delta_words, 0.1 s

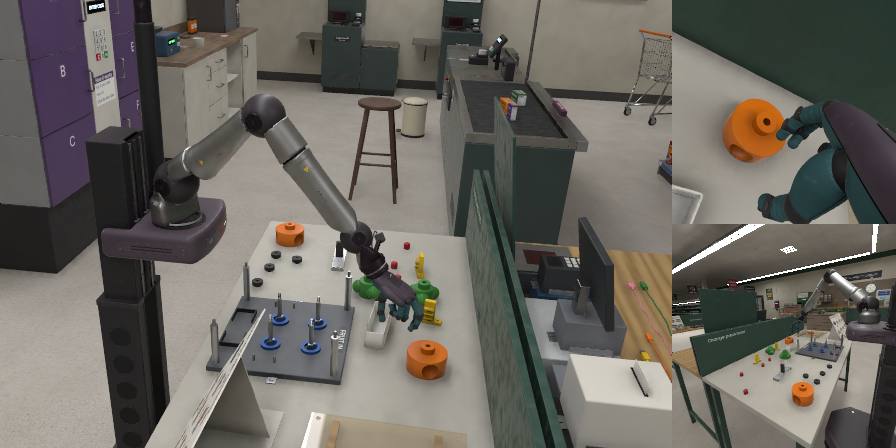R 179 837 1321, -1 100 1, 93 1 -37, 59, tips 15 10 124, 24 84 126, 6 83 125, -10 40 66, -21 39 59. Base. Camera 964, 1 40 91, 100 -4 0

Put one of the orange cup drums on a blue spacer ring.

R right 60 down 15 near 8 cw 5 open 1t500500500i500500500m500500500r500500500l500500500
